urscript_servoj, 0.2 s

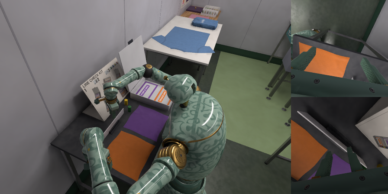R joints 120 7 -97 78 -109 105 -15, 551 8 922, 1 0 -100, 78 -62 0, 36. L joints 143 72 -112 120 147 -119 -3, 437 342 957, -2 0 -100, 100 0 -2, 110. Torso joints 188. Base. Camera 124 668 1765, 23 -71 -66, -93 -36 6
servoj([2.0881, 0.1304, -1.6983, 1.3699, -1.9046, 1.8391, -0.2585]) # right
rq_move(172) # right
servoj([2.4876, 1.2488, -1.9631, 2.0876, 2.5606, -2.0750, -0.0513]) # left
rq_move(0) # left
set_torso([0.188])
set_base([0.000, 0.000, 0.0000])

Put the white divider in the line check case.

servoj([2.0757, 0.1339, -1.7192, 1.3902, -1.9053, 1.8064, -0.3857]) # right
